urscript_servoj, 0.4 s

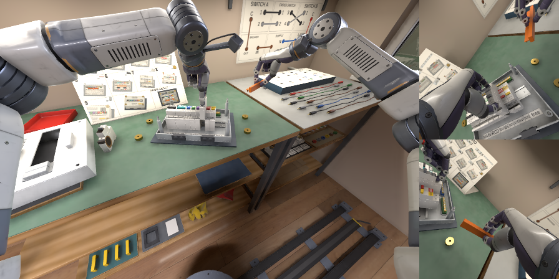R joints 103 44 -77 69 105 -64 -17, 693 -224 142, 18 16 -97, 71 66 24, 6, tips 15 37 124, 24 57 126, 6 59 125, -10 43 56, -22 42 51. L joints 119 19 -94 87 84 -79 63, 596 2 125, 0 0 -100, -99 11 -1, 25, tips 15 -19 124, 15 -73 125, 6 -45 63, -10 -42 56, -22 -41 51. Torso joints 467. Base. Head -2 41. Camera 134 -3 336, 75 -3 -66, -4 -100 0
servoj([1.7909, 0.7662, -1.3432, 1.2006, 1.8352, -1.1222, -0.3001]) # right
rq_move(239) # right
set_thumb([0.015, 0.037, 0.124]) # right
set_index([0.024, 0.057, 0.126]) # right
set_middle([0.006, 0.059, 0.125]) # right
set_ring([-0.010, 0.043, 0.056]) # right
set_little([-0.022, 0.042, 0.051]) # right
servoj([2.0695, 0.3319, -1.6434, 1.5126, 1.4629, -1.3762, 1.1026]) # left
rq_move(188) # left
set_thumb([0.015, -0.019, 0.124]) # left
set_index([0.015, -0.073, 0.125]) # left
set_middle([0.006, -0.045, 0.063]) # left
set_ring([-0.010, -0.042, 0.056]) # left
set_little([-0.022, -0.041, 0.051]) # left
set_torso([0.467])
set_base([0.000, 0.000, 0.0000])
set_head([-0.0363, 0.7196])

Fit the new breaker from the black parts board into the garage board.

servoj([1.7913, 0.7668, -1.3432, 1.2016, 1.8351, -1.1223, -0.2995]) # right
rq_move(255) # right
set_thumb([0.019, 0.055, 0.117]) # right
set_index([0.022, 0.047, 0.122]) # right
set_middle([0.006, 0.051, 0.121]) # right
set_little([-0.021, 0.041, 0.051]) # right
servoj([2.0548, 0.3387, -1.6501, 1.5364, 1.4446, -1.3659, 1.1221]) # left
rq_move(228) # left
set_thumb([0.016, -0.038, 0.121]) # left
set_index([0.017, -0.055, 0.121]) # left
set_little([-0.021, -0.041, 0.051]) # left
set_base([0.000, 0.000, 0.0005])
